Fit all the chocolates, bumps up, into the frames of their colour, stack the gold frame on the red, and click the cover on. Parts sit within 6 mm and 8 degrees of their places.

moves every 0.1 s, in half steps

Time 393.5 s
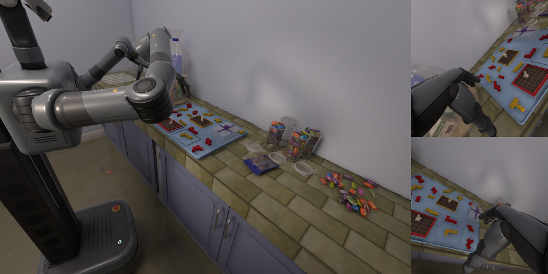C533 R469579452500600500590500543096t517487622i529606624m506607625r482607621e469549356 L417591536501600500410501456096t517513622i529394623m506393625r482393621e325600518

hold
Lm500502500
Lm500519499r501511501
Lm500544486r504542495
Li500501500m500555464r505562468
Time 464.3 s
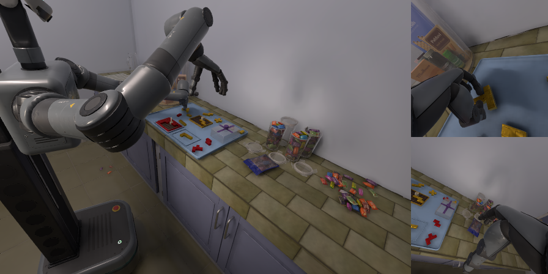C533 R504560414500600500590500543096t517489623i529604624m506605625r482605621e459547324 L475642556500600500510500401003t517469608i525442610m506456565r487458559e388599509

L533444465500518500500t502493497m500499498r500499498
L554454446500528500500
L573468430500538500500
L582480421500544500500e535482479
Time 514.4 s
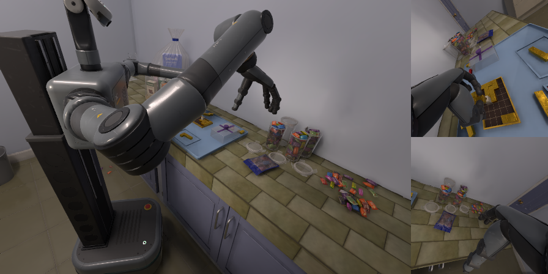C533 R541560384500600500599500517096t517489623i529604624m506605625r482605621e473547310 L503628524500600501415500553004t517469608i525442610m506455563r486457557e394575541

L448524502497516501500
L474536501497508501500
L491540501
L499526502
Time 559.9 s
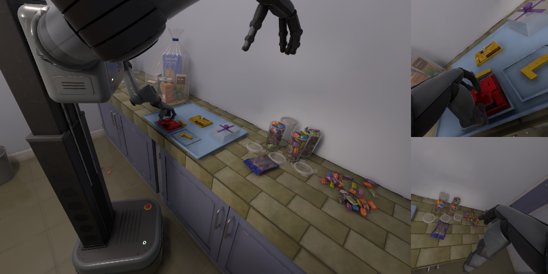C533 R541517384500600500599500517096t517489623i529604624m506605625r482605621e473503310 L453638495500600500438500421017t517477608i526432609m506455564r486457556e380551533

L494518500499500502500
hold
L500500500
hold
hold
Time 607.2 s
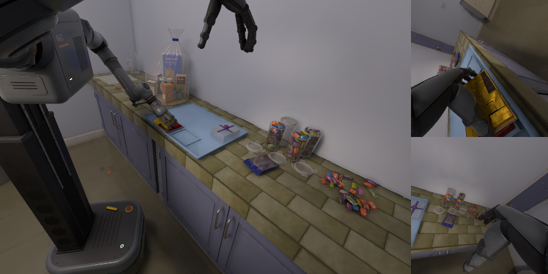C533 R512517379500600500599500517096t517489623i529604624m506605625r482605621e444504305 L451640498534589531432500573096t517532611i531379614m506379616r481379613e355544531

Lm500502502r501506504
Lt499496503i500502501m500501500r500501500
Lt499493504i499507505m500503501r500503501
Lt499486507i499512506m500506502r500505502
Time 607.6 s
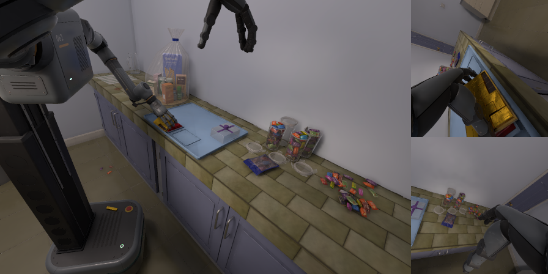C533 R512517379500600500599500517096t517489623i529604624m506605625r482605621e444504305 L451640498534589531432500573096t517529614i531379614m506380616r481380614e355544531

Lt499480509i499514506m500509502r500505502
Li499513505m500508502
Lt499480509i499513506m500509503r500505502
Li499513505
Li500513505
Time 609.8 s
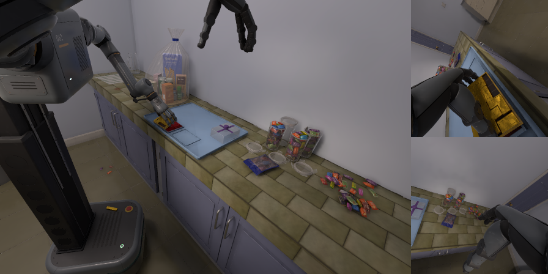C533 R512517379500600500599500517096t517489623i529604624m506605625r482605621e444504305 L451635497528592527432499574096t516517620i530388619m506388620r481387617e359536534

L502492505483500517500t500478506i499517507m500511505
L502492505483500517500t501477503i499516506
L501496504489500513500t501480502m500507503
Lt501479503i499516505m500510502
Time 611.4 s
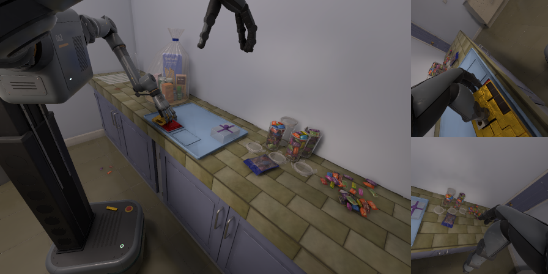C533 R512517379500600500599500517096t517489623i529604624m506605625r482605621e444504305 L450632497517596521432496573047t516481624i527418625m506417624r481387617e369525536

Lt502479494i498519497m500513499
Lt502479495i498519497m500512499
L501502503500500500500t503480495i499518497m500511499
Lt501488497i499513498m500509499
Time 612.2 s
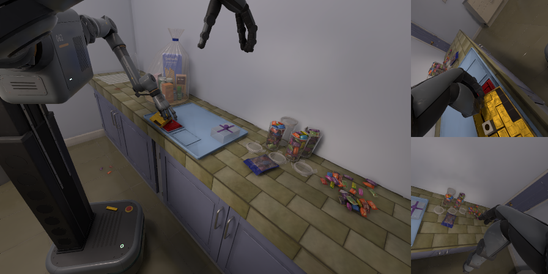C533 R512517379500600500599500517096t517489623i529604624m506605625r482605621e444504305 L450632497517596521432496573000t518455617i524444621m506439622r481387617e369525536

Lt500502502i500501501m500502501
Lt499510504i500497502m500499501r500498500
Lt499516505i501493502m500496502r500497499
Lt500503501i500501500m500501500r500499500
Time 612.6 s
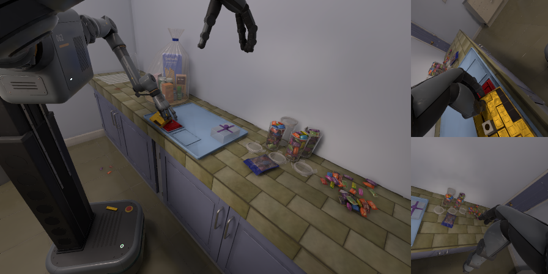C533 R512517379500600500599500517096t517489623i529604624m506605625r482605621e444504305 L450632497517596521432496573011t517466622i525440624m506438624r481385616e369525536

Lt501488496i499508498m500506499r500502501
Lt502480493i499512496m500508498r500503501
Lt501488496i499507498m500505499r500503501
Lt501496499i500503499m500502499
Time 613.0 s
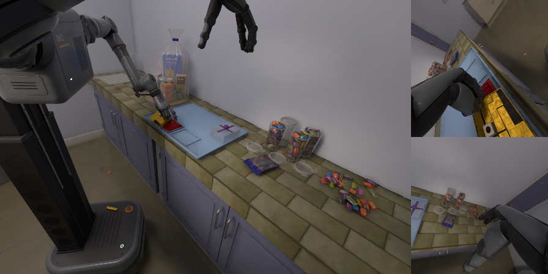C533 R512517379500600500599500517096t517489623i529604624m506605625r482605621e444504305 L450632497517596521432496573000t517455619i524445623m506443623r481388617e369526536

Lt500504501i500499500m500498500r500499500
Lt500512503i500495501m500496501
Lt500510503i500497501m500498501
Lt500498500i500503500m500502500r500501500
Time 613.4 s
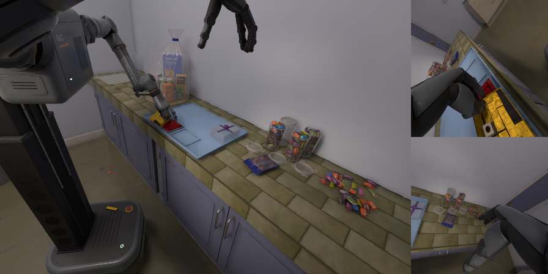C533 R512517379500600500599500517096t517489623i529604624m506605625r482605621e444504305 L450632497517596521432496573007t517465622i525442623m506441624r481387617e369526536

Lt499506502i500498501m500500501r500501501
Lt499502502i500501501m500503501r500504503
Li500501501m500498501
Li500503500r501505502
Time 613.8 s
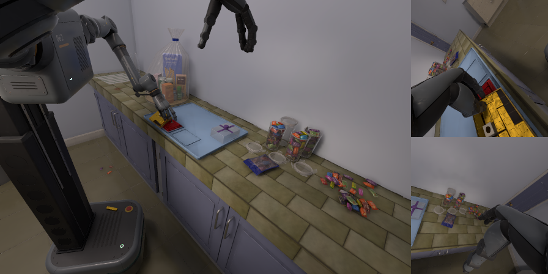C533 R512517379500600500599500517096t517489623i529604624m506605625r482605621e444504305 L450632497517596521432496573007t517467624i524444624m506441625r482391620e369525536

Lt500497500i500504500r501506501
Lt500497500i500504500
Lt500496500i500504500r501505500
L499498497499500502500t500496500r501506500
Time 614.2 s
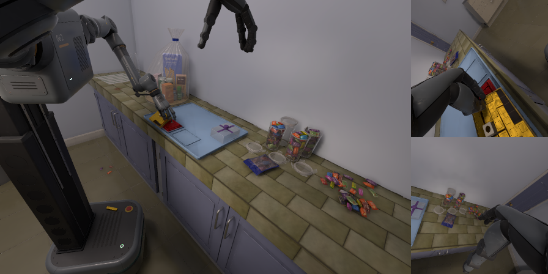C533 R512517379500600500599500517096t517489623i529604624m506605625r482605621e444504305 L450632497517596521432496573003t517463624i524448625m506440625r482398621e369525536

L499494497t500496500r501506500
L499492497t500496500r501506500
L495492496r501506500
L495488496t501490496i499506498m500504499r501510500
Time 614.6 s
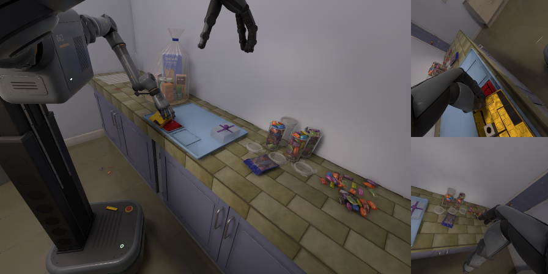C533 R512517379500600500599500517096t517489623i529604624m506605625r482605621e444504305 L449631496516596521432496573000t516460624i524448625m506440625r483406621e369524536

L495482496t503481491i499512495m500507497r501514500
L495476496t503478490i499514494m500508497r501516500
L497468497t503488495i499509496m500502499r502517500
L497462497t502498499i500504498m500498501r502517500
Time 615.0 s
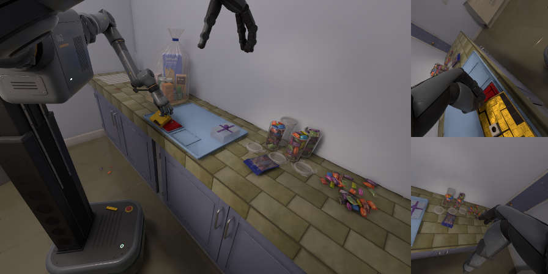C533 R512517379500600500599500517096t517489623i529604624m506605625r482605621e444504305 L449626495516596521432496573000t515456622i524449625m506446623r485424621e368519536

L498464499t501502500i500502499m500497501r502517500
L500468500m500498501r502517500
L500476500t501500500i500502500r501514500
L500482500
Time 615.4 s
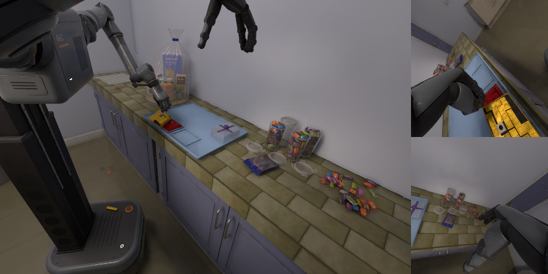C533 R512517379500600500599500517096t517489623i529604624m506605625r482605621e444504305 L448619495516596521432496573000t515459622i524448625m506443624r487445621e367512535

hold
Li500502499
L500500500
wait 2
Lt501503501i500495502m500498501
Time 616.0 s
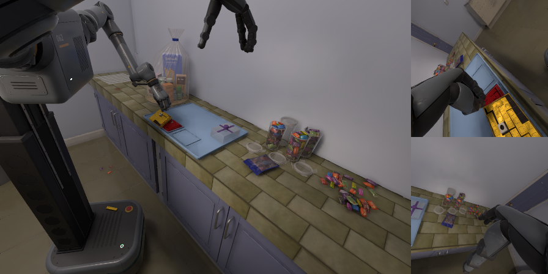C533 R512517379500600500599500517096t517489623i529604624m506605625r482605621e444504305 L448618495516596521432496573000t516460623i524448625m506443624r487448621e367511535

Lt501515503i502481504m500486503r501507493
Lt500533503i504459502m500470504r501517475
Lt501539501i504457498m500459501r500514457
Lt501534497m500470499r499502457
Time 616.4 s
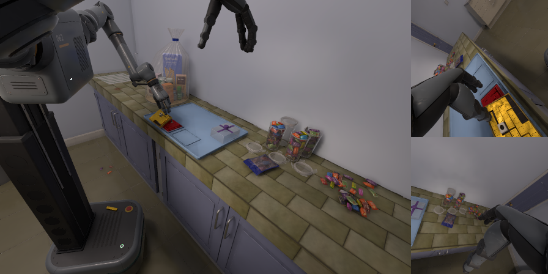C533 R512517379500600500599500517096t517489623i529604624m506605625r482605621e444504305 L448618495516596521432496573072t517495626i528406627m506407628r488466584e367511535

Lt501523496
Lt500513496i501491497m500491497
Lt500506498m500494498r500498497
hold
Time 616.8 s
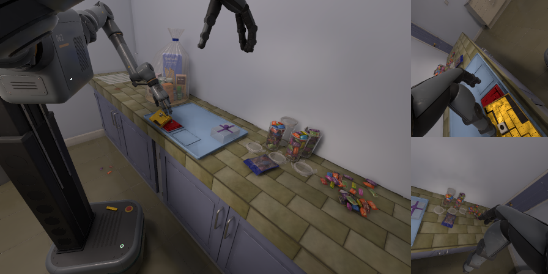C533 R512517379500600500599500517096t517489623i529604624m506605625r482605621e444504305 L448618495516596521432496573096t517512622i529397624m506394625r487460567e367511535

hold
hold
L499498502499494497500t500490502i500502500m500503500
L497500503498486495500t500484502i499508500m500509500
L492502505496480494500t500483501i499510500m500512500
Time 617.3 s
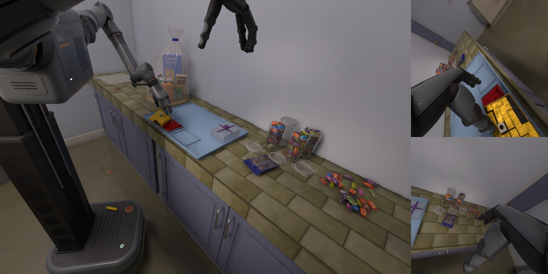C533 R512517379500600500599500517096t517489623i529604624m506605625r482605621e444504305 L448618496517596521428497569088t517504623i528401626m506397625r487459567e366511535

L490502505495476492500t500488500i499509499m500512500
L489502507493474489500t500489500i499509499m500512500
L491500507493470489500t500489500i499511500m500512500
L492500505491470488500t500490500i499512500m500512500
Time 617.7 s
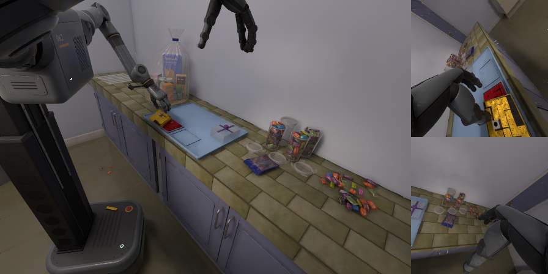C533 R512517379500600500599500517096t517489623i529604624m506605625r482605621e444504305 L446618497520596520416506554057t517488624i527415625m506413625r487459567e362512534

L492500504492470486500t500495500i499512500m500512500
L490500505492468486500t500497500i500505500m500507500e498500499
L489500507492468486500i500505500m500505500e498504499
L489500507492468486500t500497500m500503500
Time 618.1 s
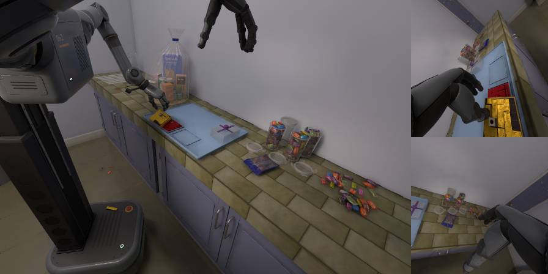C533 R512517379500600500599500517096t517489623i529604624m506605625r482605621e444504305 L445617498525595520407518531041t517482624i526425625m506424625r487459567e361513534

L489502507491466488500t500499500i500501500m500501500
L489500507493466489500t500490499i500505499m500505499r500500498
L489500507494466487500t500498500i500502500m500501500r500501500
L489500507492466486500t500491498i500505499m500505499r500500499
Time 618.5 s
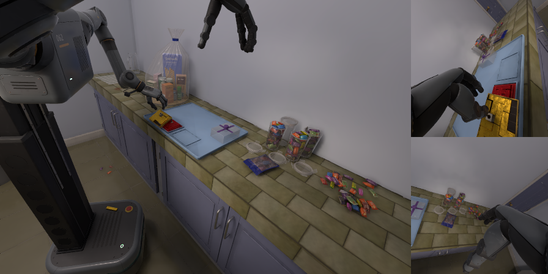C533 R512517379500600500599500517096t517489623i529604624m506605625r482605621e444504305 L442617500529593521404528505031t517476623i526429624m506428624r487460566e357517534

L490500505492466486500t500503500i500498500m500498500r500500501
L490500505492466486500
L490502505494468487500
L492502505494468487500
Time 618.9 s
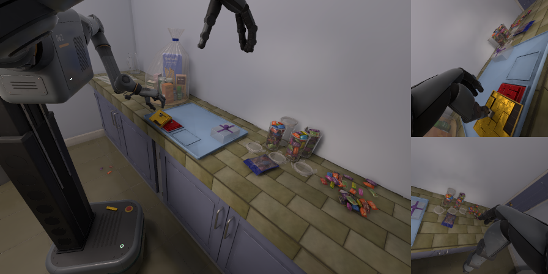C533 R512517379500600500599500517096t517489623i529604624m506605625r482605621e444504305 L440617501532592522409536482034t517478623i526428624m506427624r487460566e352526533

L492500505492466486500
L489500507492468486500
L490500505494470487500
L492500504495472490500
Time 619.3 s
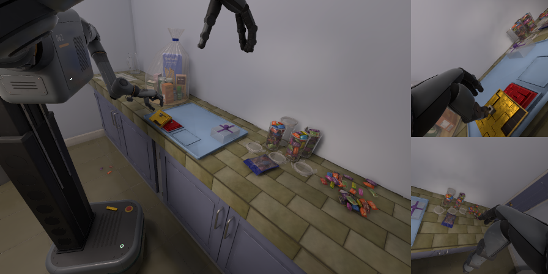C533 R512517379500600500599500517096t517489623i529604624m506605625r482605621e444504305 L438617503536590526422544456035t517479623i526428624m506427624r487460566e346536531

L494502504495474490500e487538489
L496506505495478492500
L500510506496484494500
L504520506499492497500
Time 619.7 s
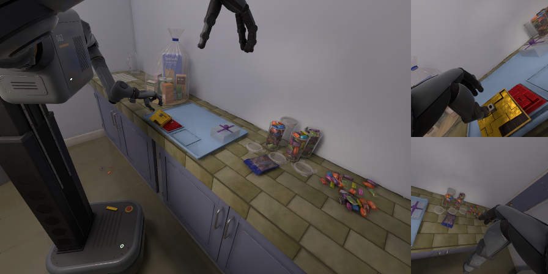C533 R512517379500600500599500517096t517489623i529604624m506605625r482605621e444504305 L437618504537589528432546442035t517479623i526428624m506427624r487460566e343544528

L506528506
L506528506
L507526505
L506520502
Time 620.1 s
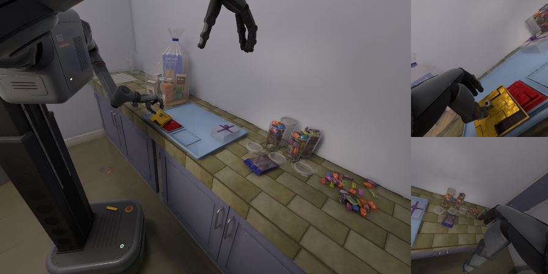C533 R512517379500600500599500517096t517489623i529604624m506605625r482605621e444504305 L439624506537588529434547441035t517479623i526428624m506427624r487460566e344549526

L504510501
L501504503
hold
hold
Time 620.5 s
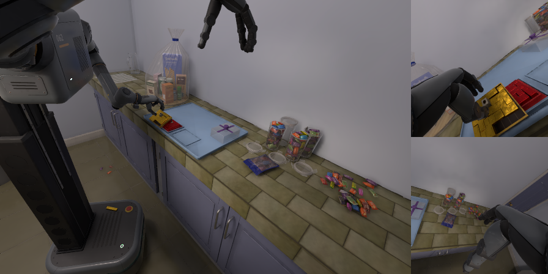C533 R512517379500600500599500517096t517489623i529604624m506605625r482605621e444504305 L439626506537588529434546441035t517479623i526428624m506427624r487460566e344551526

hold
L502506505497500501500
L505512508
L505514508
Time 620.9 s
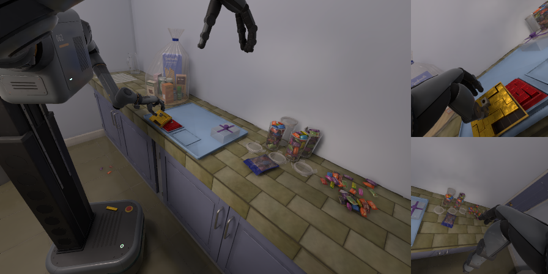C533 R512517379500600500599500517096t517489623i529604624m506605625r482605621e444504305 L440628507536589528434546441035t517479623i526428624m506427624r487460566e344551526

L506516506
L505516504
L504512501
L503508503
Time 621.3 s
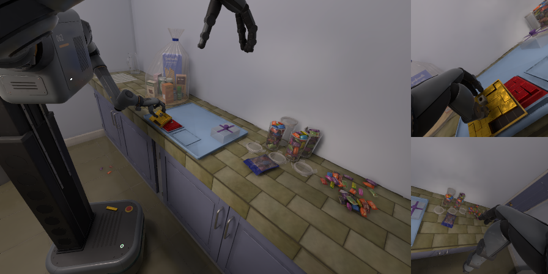C533 R512517379500600500599500517096t517489623i529604624m506605625r482605621e444504305 L441631508536589528434545441035t517479623i526428624m506427624r487460566e345553525

L503504503
L502502501
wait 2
Lt500498500i500501500m500502500
Lt500496500i500504500m500504500
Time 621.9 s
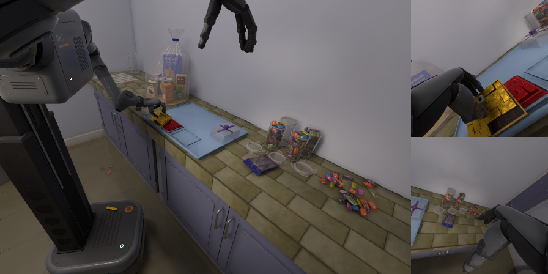C533 R512517379500600500599500517096t517489623i529604624m506605625r482605621e444504305 L441631508536589528434545441035t517479623i526428624m506427624r487460566e345554525

hold
Lt500496500i500503500m500504500
Li500503500m500504500
Lt499497500i500503500m500504500
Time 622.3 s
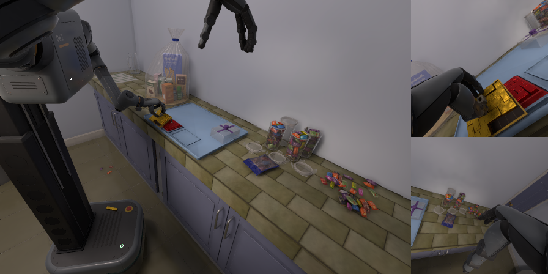C533 R512517379500600500599500517096t517489623i529604624m506605625r482605621e444504305 L441631508536589528434545441026t517474623i525432624m506431624r487460566e345554525

Lt499497500i500504500m500504500
Lt500497500i500503500m500504500
Lt500497500i500504500m500504500
Lt500497500i500504500m500504500
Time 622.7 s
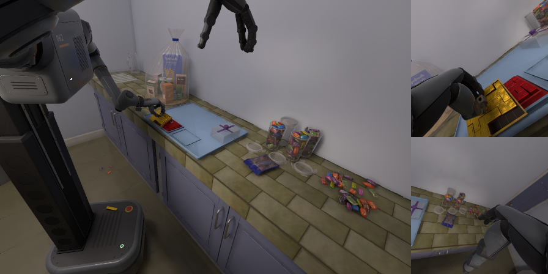C533 R512517379500600500599500517096t517489623i529604624m506605625r482605621e444504305 L441631508536589528434546441018t517471623i525436624m506437624r487460566e345554525

Lt500497500i500499500m500499500
Lt500497500
Lt500496500
Lt500496500
Lt501496499i500502500m500503499
Lt502487495i499507498m500508497r500500498
Lt503478491i499512496m500512495r500500497
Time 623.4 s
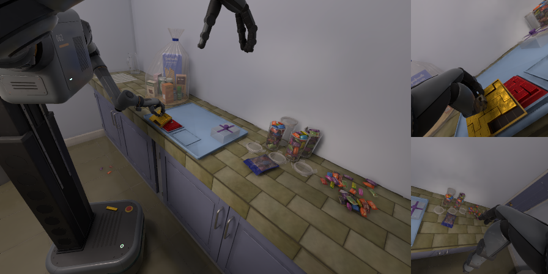C533 R512517379500600500599500517096t517489623i529604624m506605625r482605621e444504305 L441632508536589528434545441013t517466623i525436624m506437624r487460566e345554525

Lt503477490i499512496
Lm500511496r500500497
Lt502478491r500500497
Lr500500497
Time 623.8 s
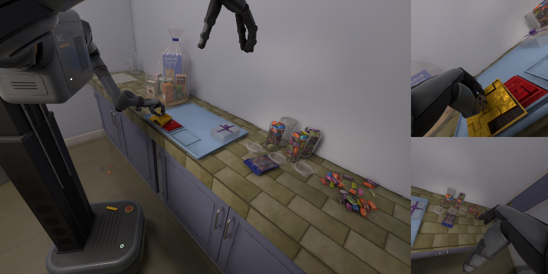C533 R512517379500600500599500517096t517489623i529604624m506605625r482605621e444504305 L441632509536589528434545441011t517465623i525437624m506437624r487459562e345554525

Lr500500497
hold
Lm500512495r500499497
hold
